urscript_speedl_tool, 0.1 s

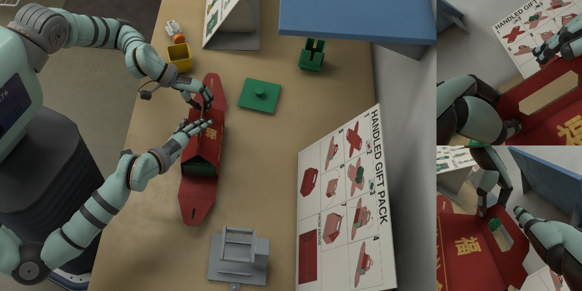R -91 965 570, 36 86 35, 62 -50 60, 19, tips 47 87 62, 22 114 88, 4 125 90. L -62 960 685, 32 91 -28, -94 33 1, 0, tips 13 -37 103, 16 -48 104, 4 -48 105. Base. Camera 1090, -2 86 51, 100 2 0

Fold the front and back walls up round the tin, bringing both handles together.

speedl(in_tool([-0.117, -0.165, -0.091, 0.08, 0.02, -0.07]), a=5) # right
rq_move(187) # right
set_thumb([0.000, 0.000, 0.000]) # right
set_index([0.002, 0.043, -0.048]) # right
set_middle([0.000, 0.000, 0.000]) # right
speedl(in_tool([0.000, 0.000, 0.000, 0.00, 0.00, 0.00]), a=5) # left
rq_move(255) # left
set_thumb([0.000, 0.000, 0.000]) # left
set_index([0.000, 0.000, 0.000]) # left
set_middle([0.000, 0.000, 0.000]) # left
set_base([0.000, 0.000, 0.00])
